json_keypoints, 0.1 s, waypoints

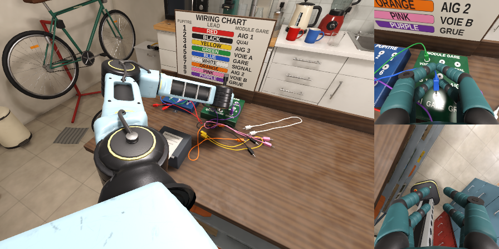R 396 -285 195, 0 0 -100, -23 -97 0, 25, tips 19 -20 131, 19 20 131, -19 20 131, -19 -20 131. L 490 593 86, 53 62 -58, 76 -65 0, 0, tips 18 5 130, 19 -7 131, -19 -13 131, -19 11 131. Base. Head 66 44. Camera 86 76 531, 29 66 -69, 92 -40 0
{"right": {"points": [396.3, -284.8, 315.0, 401.3, -263.0, 195.0, 391.1, -306.5, 195.0], "thumb": [18.5, -20.4, 130.9], "index": [18.6, 20.3, 130.7], "middle": [-18.6, 20.4, 130.9], "ring": [-18.6, -20.4, 130.9]}, "left": {"points": [426.0, 518.2, 155.2, 497.2, 586.3, 85.9, 481.9, 599.2, 85.9], "thumb": [18.2, 5.5, 130.4], "index": [18.6, -7.3, 130.7], "middle": [-18.6, -12.9, 130.7], "ring": [-18.6, 11.5, 131.0]}, "base": [0.0, 0.0, 0.000], "head": [1.156, 0.760]}

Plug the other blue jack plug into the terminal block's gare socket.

{"right": {"points": [395.6, -284.8, 315.0, 401.5, -262.1, 195.2, 391.2, -306.3, 194.9], "thumb": [18.5, -20.9, 130.7], "index": [18.6, 21.0, 130.5], "middle": [-18.6, 20.8, 130.8], "ring": [-18.6, -20.9, 130.8]}, "left": {"points": [424.1, 514.4, 149.5, 496.0, 582.9, 81.3, 480.7, 595.9, 81.2], "thumb": [18.2, 3.2, 129.4], "index": [18.6, -3.3, 128.9], "middle": [-18.6, -7.7, 128.6], "ring": [-18.6, 6.3, 128.8]}, "base": [-0.1, 0.0, 0.000], "head": [1.154, 0.760]}
